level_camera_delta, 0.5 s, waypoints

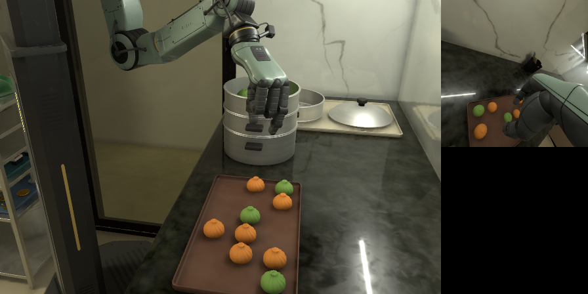R 91 333 809, -8 99 -7, 51 -2 -86, 30, tips 20 22 149, 20 90 150, 8 52 90, -13 48 79. Base. Camera 1336, 0 44 90, 100 0 0

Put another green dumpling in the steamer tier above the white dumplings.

R473593404493486513501t500499500i500500500m500500500r500500500 B500500500
